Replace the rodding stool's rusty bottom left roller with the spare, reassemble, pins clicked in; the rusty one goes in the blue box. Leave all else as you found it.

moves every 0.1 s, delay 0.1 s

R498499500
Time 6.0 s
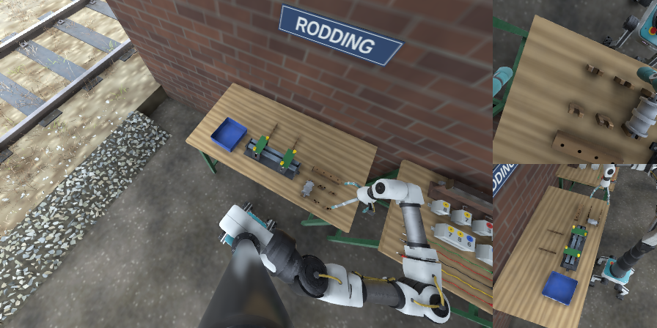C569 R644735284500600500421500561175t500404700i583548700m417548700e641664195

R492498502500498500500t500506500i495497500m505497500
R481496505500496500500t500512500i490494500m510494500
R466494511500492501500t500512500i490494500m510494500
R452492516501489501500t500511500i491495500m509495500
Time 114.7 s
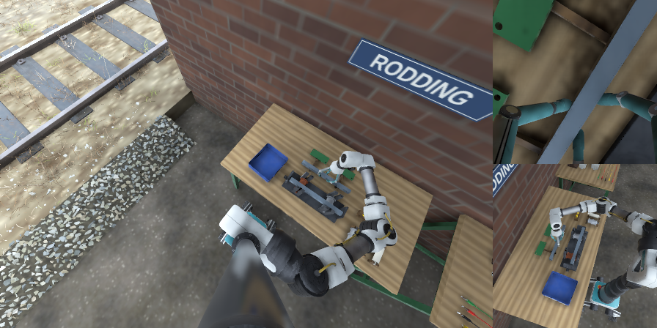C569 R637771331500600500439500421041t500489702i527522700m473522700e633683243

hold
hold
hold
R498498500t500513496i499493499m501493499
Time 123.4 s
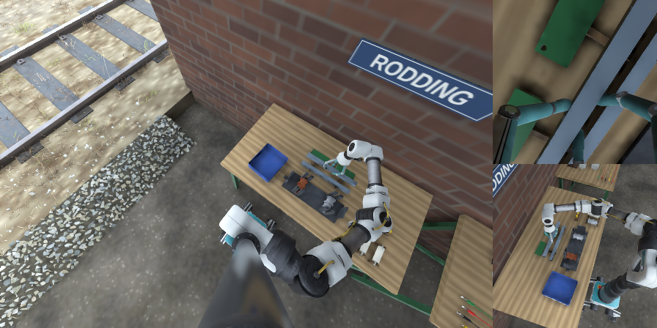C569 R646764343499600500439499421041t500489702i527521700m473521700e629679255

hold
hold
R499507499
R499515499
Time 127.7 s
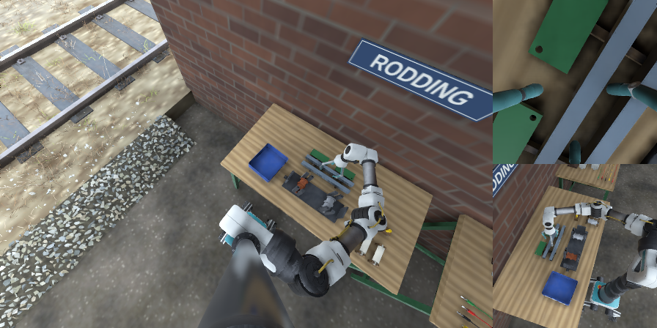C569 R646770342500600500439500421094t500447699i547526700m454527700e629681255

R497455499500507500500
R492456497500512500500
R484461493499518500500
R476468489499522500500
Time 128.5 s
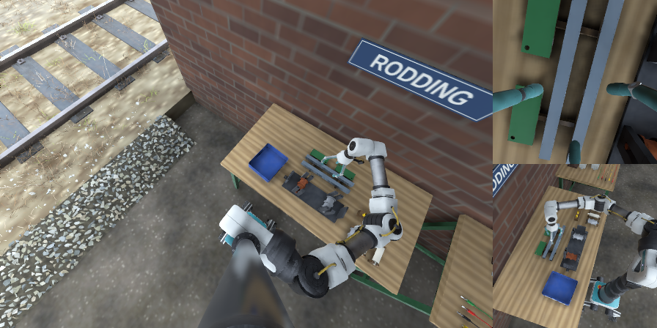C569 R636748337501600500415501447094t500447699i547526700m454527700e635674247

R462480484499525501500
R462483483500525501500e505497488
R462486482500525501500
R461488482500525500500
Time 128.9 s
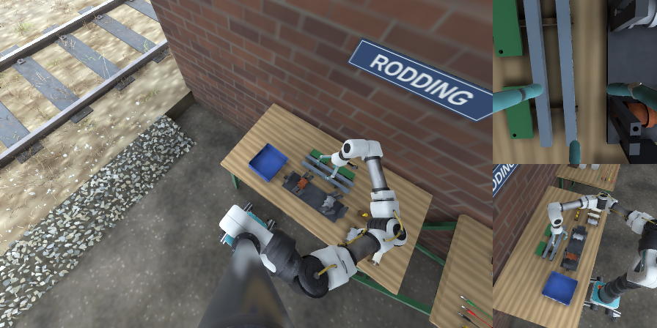C569 R622741331500600501403500477094t500447699i547526700m454527700e637673243

R461490482499525500500
R460493482499525500500
R460495482499525501500
R459497482500525501500
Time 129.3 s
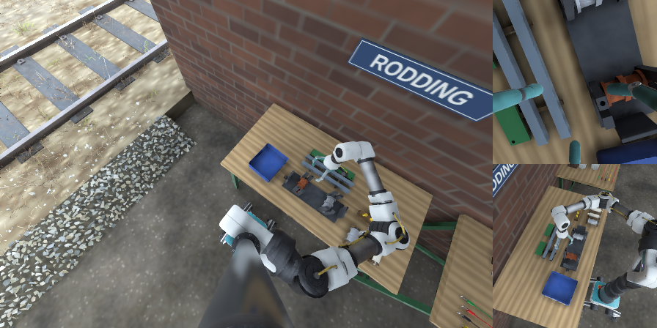C569 R611739326501600500400501502094t500447699i547526700m454527700e637674242

R459498481500525501500
R459500481500525500500
R459502481500525500500
R465509485500524500500
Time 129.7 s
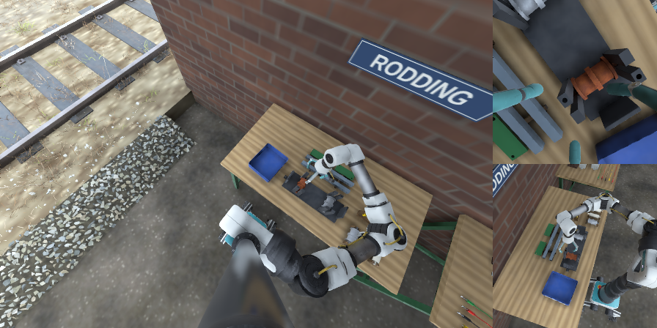C569 R598739320500600500405500531094t500447699i547526700m454527700e636677241

R475519489500524501500
R486526494499521501500
R493526497499517501500
R496519499500512500500
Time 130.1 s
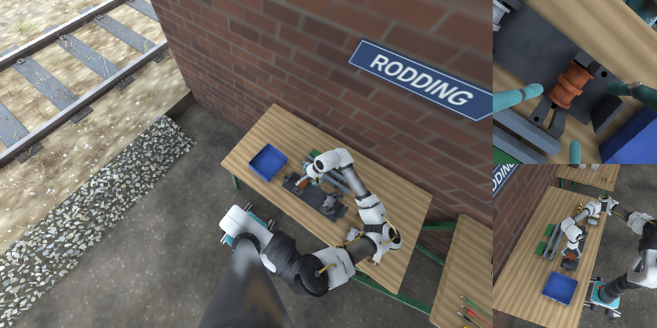C569 R590745317500600500416500555094t500447699i547526700m454527700e635682241

R498510500
hold
hold
hold
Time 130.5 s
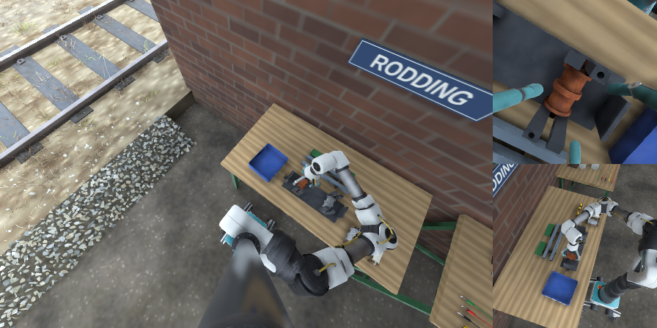C569 R590749317500600500421500561094t500447699i547526700m454527700e635684240

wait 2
R498509499
R499520499
R499532499
R499539500500500500500
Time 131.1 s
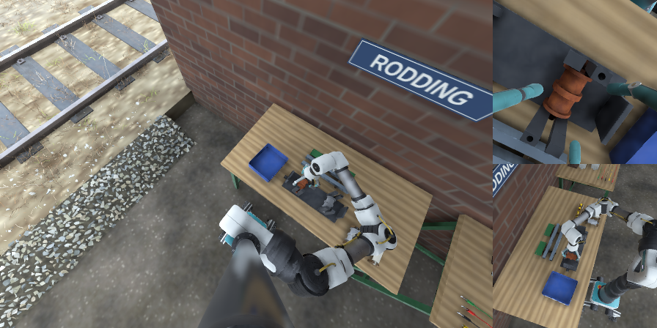C569 R590753316500600500421500561094t500447699i547526700m454527700e634686240

R498544500
R498544500
R499537500
R499527499
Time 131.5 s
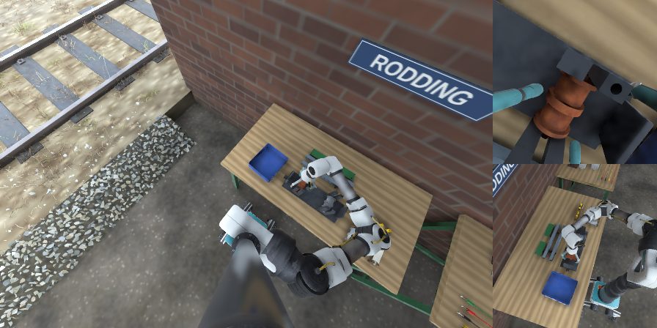C569 R590767316500600500421500561094t500447699i547526700m454527700e632692238

R499515499
hold
hold
hold
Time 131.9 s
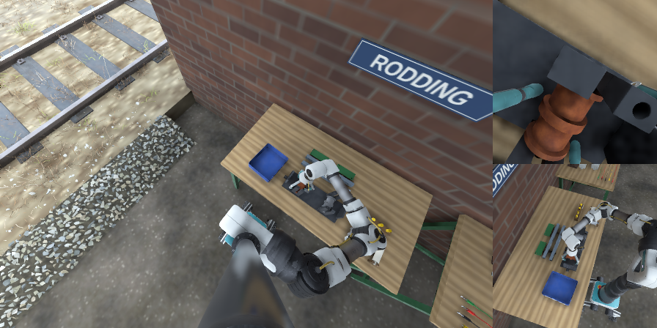C569 R590773316500600500421500561094t500447699i547526700m454527700e631694238

hold
Rt500520500i481489500m518489500
Rt500519500m519489500
Rt500518500i481490499m518490499
Rt500517500i483491499m516491499
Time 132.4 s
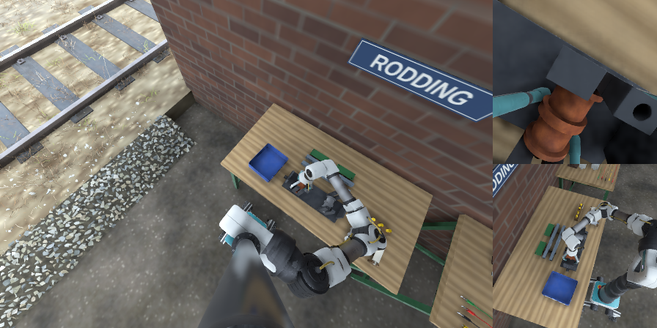C569 R590773316500600500421500561059t500461700i530517700m470517700e631694238

Rt500518499i484491499m516491499
Ri485490498m515491499
Ri486487497m514489498
Ri487484496m513486497
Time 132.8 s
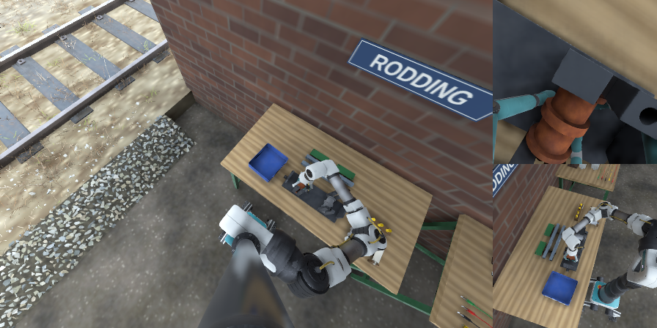C569 R590773316500600500421500561029t500466701i510510698m489509699e631694238

Ri489482495m512484496
Ri489480494m512483494
Rt500517497m511486495
hold
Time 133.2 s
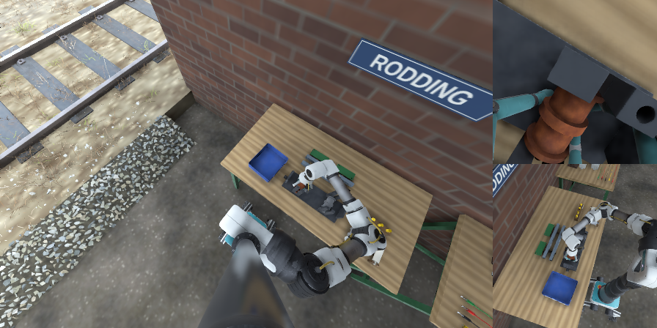C569 R590773316500600500421500561025t500462702i509504699m491504700e631694238

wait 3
R499496501
hold
hold
R499484501
R499472500e506486502
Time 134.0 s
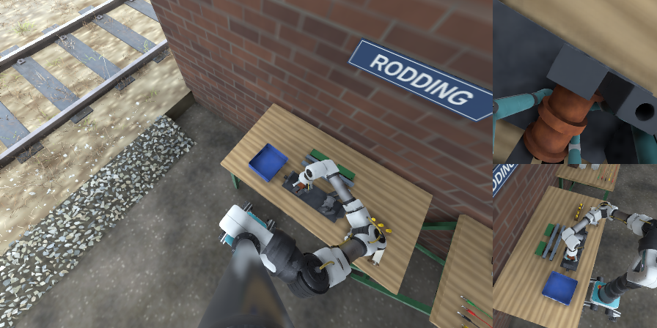C569 R590772316500600500421500561026t500462702i509504699m491505700e631694238

R498458500
R498448500
R498444500
R499444500
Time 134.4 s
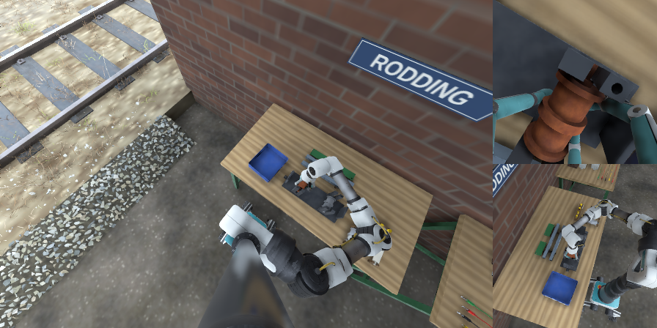C569 R590759316499600501421499561026t500462702i509504699m491504700e633687238

R499445500
R496446502499498499500
R485452510499496499500
R471463521499494499500
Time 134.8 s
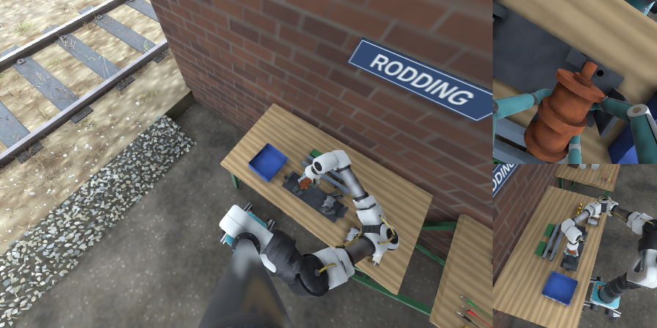C569 R587741318500600500419499559026t500462702i509504699m492505700e634681242

R457479531500493500500
R450495537500493500500
R447508539500494499500
R446516539500494499500
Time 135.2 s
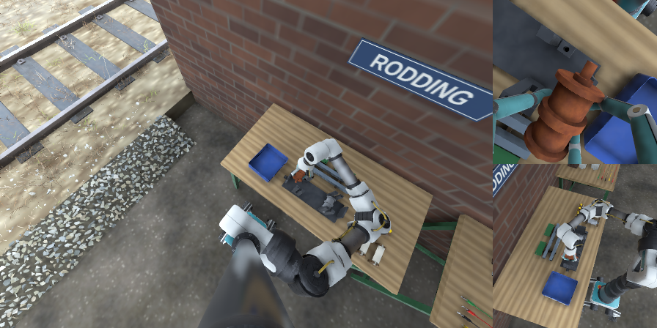C569 R574740328499600500416499554026t500462702i509504699m492505700e627681258

R446520539500493499500
R447521539500493500500
R447521538500493500500
R448520538501493500500
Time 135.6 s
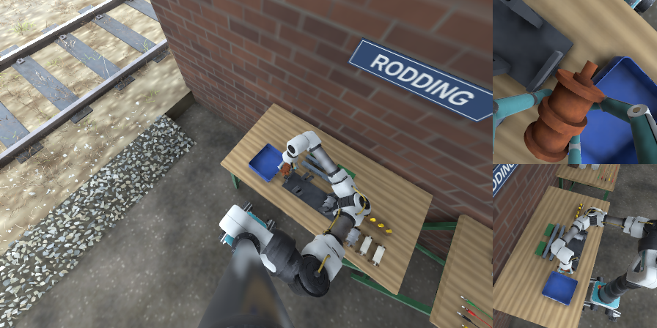C569 R557748341499600499412500547026t500462702i509504699m492505700e614685274

R449519537501494499500
R451518536501494499500
R459514529501495499500
R468510522501496500500
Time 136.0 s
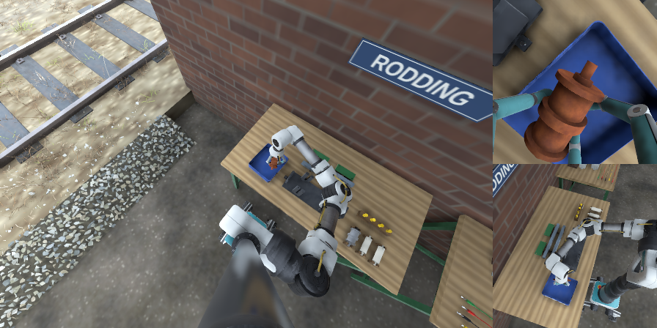C569 R542756353500600499408500540026t500462702i509504699m492505700e600687285

R481504512
hold
hold
hold
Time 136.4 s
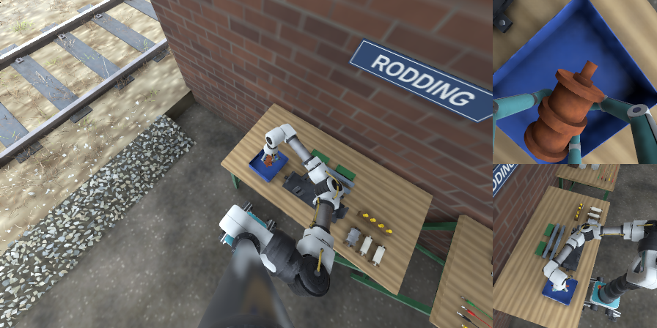C569 R538758356499600500408499539026t500462702i509504699m492505700e596688288

R499495499500500499500
hold
R499500500
R498509500
R498523500
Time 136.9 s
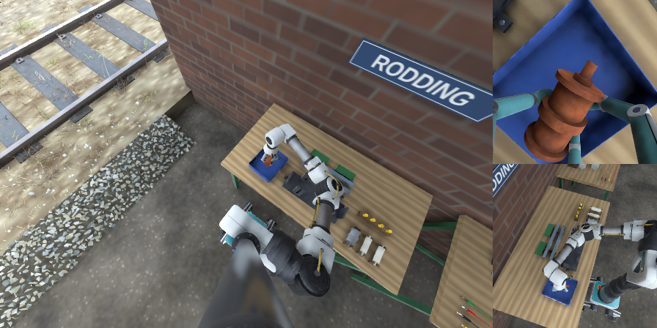C569 R538759356499600500408499539026t500462702i509504699m492505700e596688288

R498538500
R499540500500500499500
R499532499
R499518499
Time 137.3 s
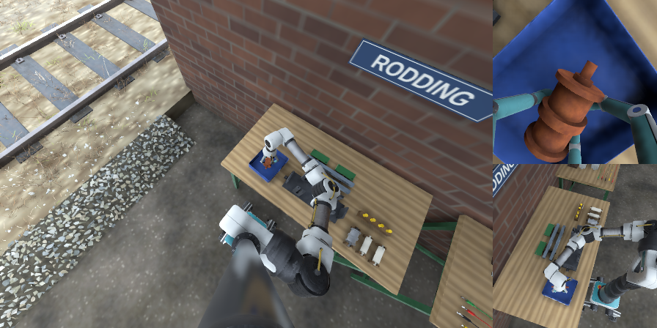C569 R538771357500600500408500539026t500462702i509504699m492505700e593694286

hold
hold
hold
hold
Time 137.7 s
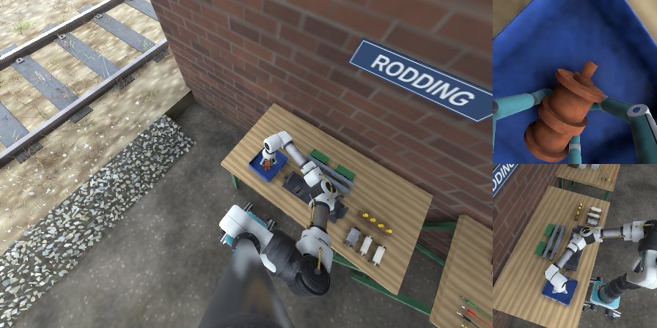C569 R538775357500600500408500539026t500462702i509504699m492505700e593695286

hold
hold
R499496499
R499497499
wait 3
R498498499500500500500t500515498i491489495m508491496
Rt500505500i497496499m503497499
Rt500499500i501500500m499500500
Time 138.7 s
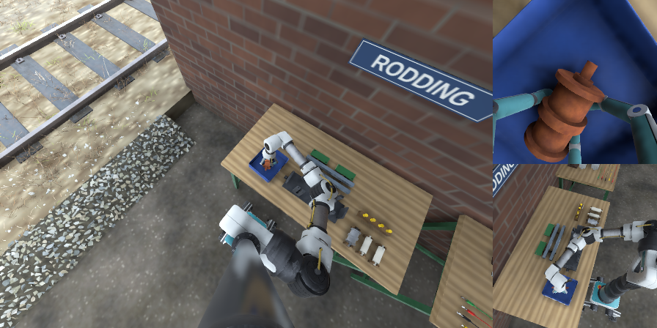C569 R538775357500600500408500539027t500461702i510505700m491505701e593695286

Rt500499500i501500500m499500500
Rt500498499i501500499m498500499
Rt500499500i501499499m499499499
Rt500498499i506502499m495502499
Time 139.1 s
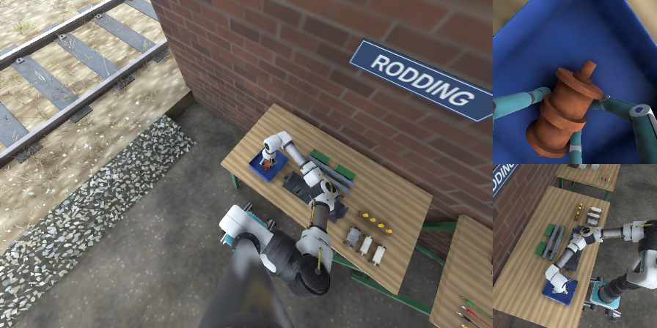C569 R538775357500600500408500539034t500457702i512507700m489507700e593695286

Rt500495498i517509499m484508498
Rt500490497i527516499m473514498
Rt500486498i524514500m476513500
Rt500486499i517511500m482511500
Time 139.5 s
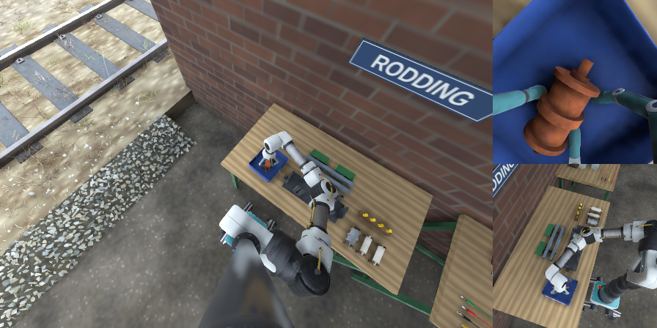C569 R538775357500600500408500539077t500446699i536520699m465520699e593695286

Rt500487500i512507500m487508500
Rt500494500i507505500m492505500
Rt500499500
Rt500503500
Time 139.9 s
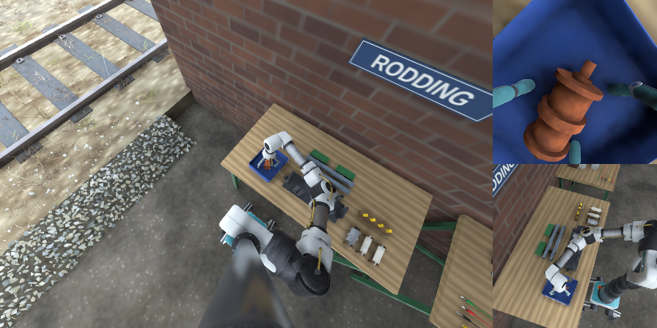C569 R538775357500600500408500539103t500435699i547527699m453527699e593695286

Rt500504500
R499499500t500505500
Rt500505500
Rt500504500
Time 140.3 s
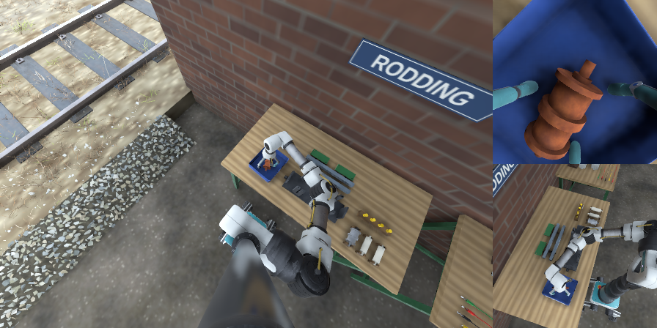C569 R538775357500600500408500539099t500441699i547528699m453527699e593695287

Rt500504500
R499497500
R499488500
R499475500
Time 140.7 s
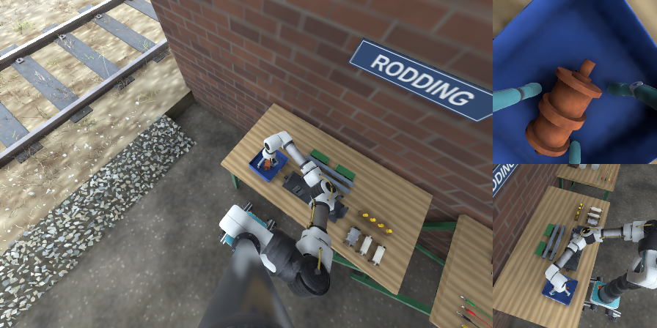C569 R538774357500600500408500539097t500445699i547528699m453527699e593695287

R499460500
R500450498
R508448490500501500500
R519451480500502500500
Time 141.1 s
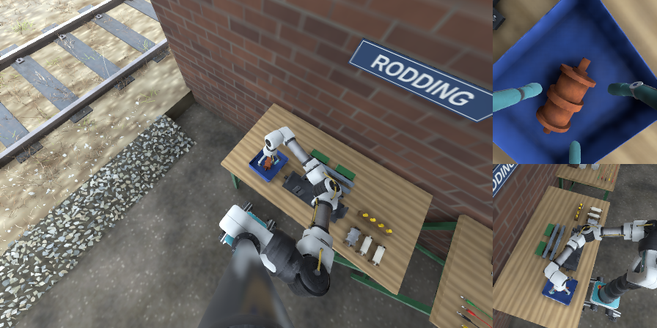C569 R539760356500600500408500539097t500445699i547528699m453527699e597689287

R531459468500503500500
R540466460499503500500
R544472455499503500500
R546474453
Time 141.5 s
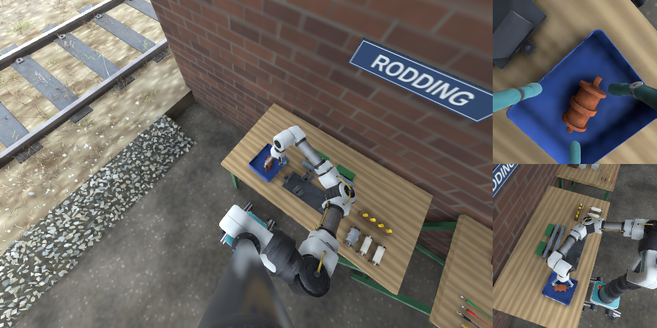C569 R553747343499600501409499542097t500445699i547528699m453527699e611685278

R546476453499503499500
R546477453499503499500
R546480452499503499500
R547482452499503500500
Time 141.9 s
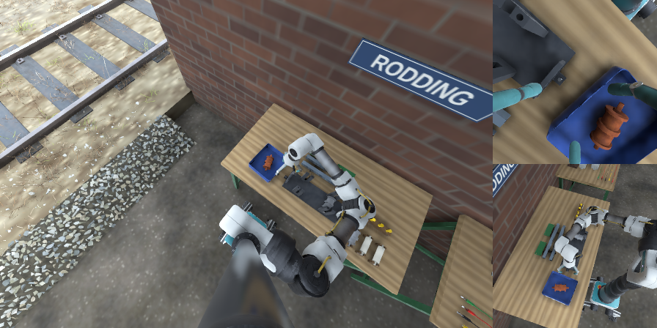C569 R566740329500600501411499545097t500445699i547528699m453527699e625682263

R548487451499503500500
R548491451499503500500
R548495451499503500500
R548497451
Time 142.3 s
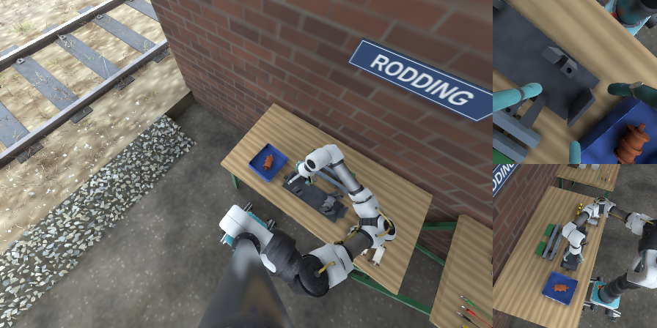C569 R583737313500600501412499548097t500445699i547528699m453527699e635679243

R548498451499503500500
R549499451499503499500e516486427
R548499450499503499500e512483425
R549499451500503499500
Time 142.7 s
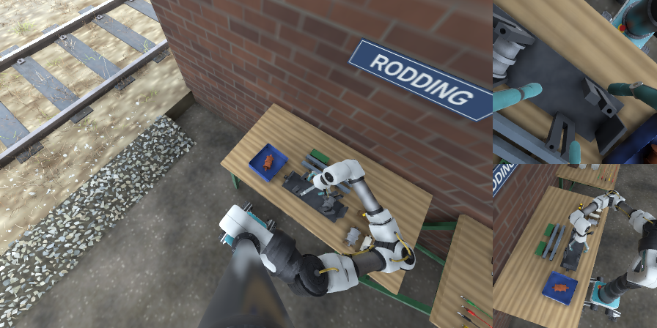C569 R599737297500600500414500551097t500445699i547528699m453527699e641676219

R548499451500503500500
R548499451500503500500
R548499450499503500500
R549498451
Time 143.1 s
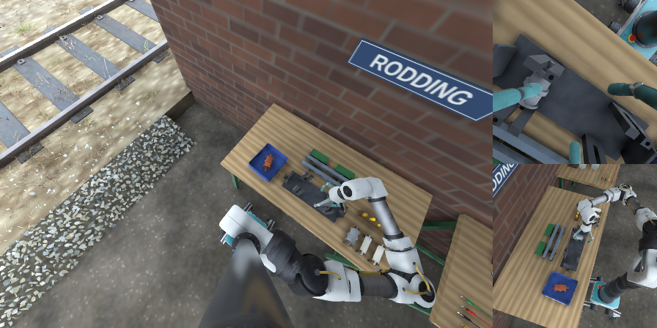C569 R618737279500600500416499554097t500445699i547528699m453527699e640670196

R549499451499503500500
R549500451500503499500
R548504451500503499500
R548508451500503499500
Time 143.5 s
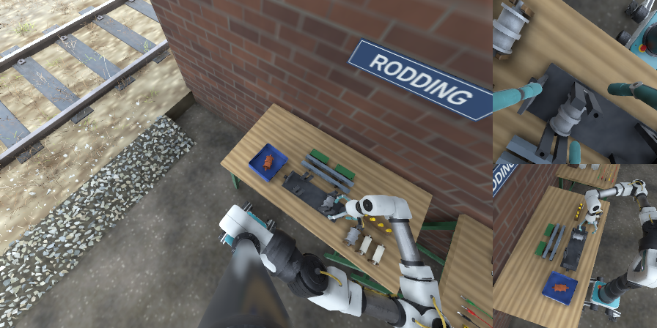C569 R632738265500600500417499556097t500445699i547528699m453527699e635662176

R547515453500503500500
R546521454500503500500
R543527456500503500500
R540528459500503499500
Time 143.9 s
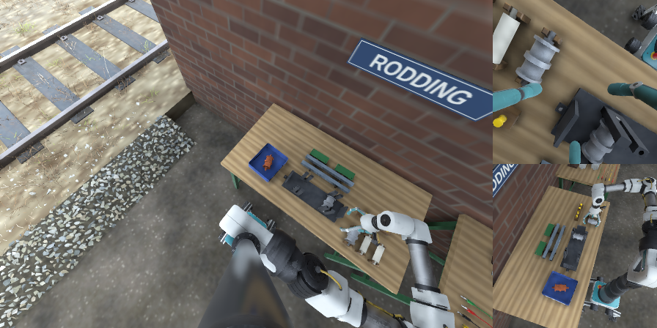C569 R650746248499600500420499559097t500445699i547528699m453527699e629656164

R532525466
R524519474500502499500
R514511485
hold
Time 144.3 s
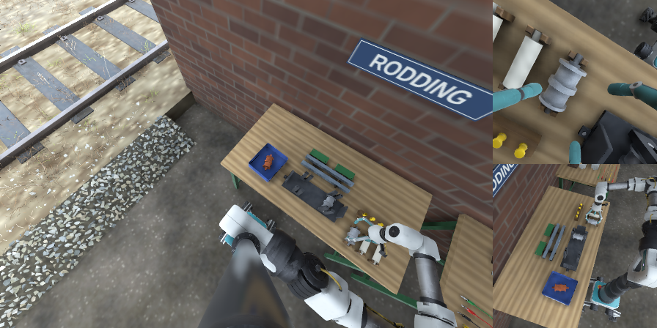C569 R658752240499600501421499561097t500445699i547528699m453527699e627654160

hold
hold
R498499500
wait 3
R498499501
hold
R498499501
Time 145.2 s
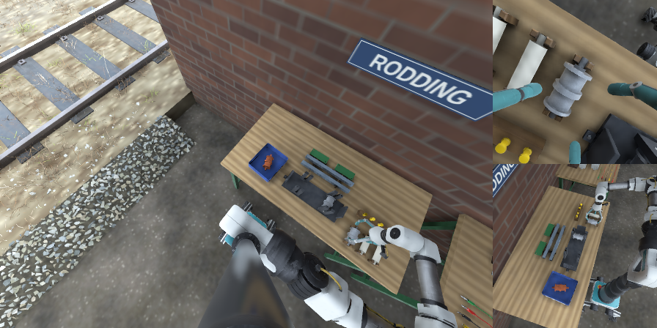C569 R658753240500600500421500561097t500445699i547528699m453527699e627654160

hold
hold
R498508500t500503500i496497500m504498500
R499519499t500510500i488493500m512493500
R499532499t500504500i495497500m505497500
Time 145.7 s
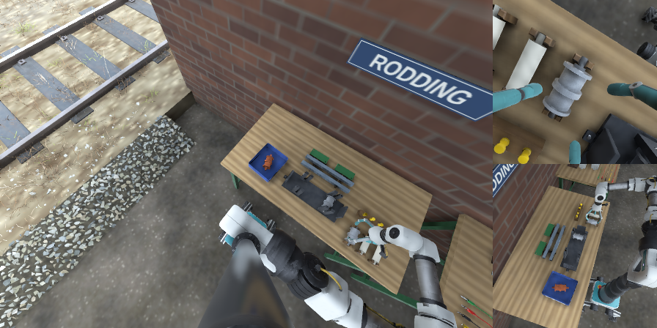C569 R658755240500600500421500561088t500449699i543525699m457525699e627654161

R499539499t500498500i503502500m497502500
R498543500m493504500
R498544500
R499536500
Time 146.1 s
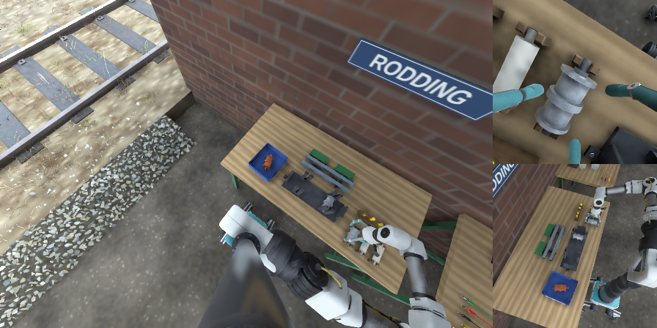C569 R658769240500600500421499561093t500447699i545526699m455526699e629659164

R498526500
R498514499
hold
hold
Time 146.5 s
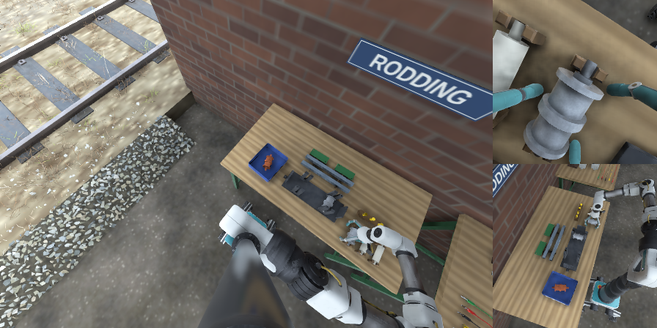C569 R658777239500600500421500561093t500447699i546527699m454526699e630661166

hold
hold
Rt500519500i483490500m518490500
hold
Rt500518500i483490500m518490500
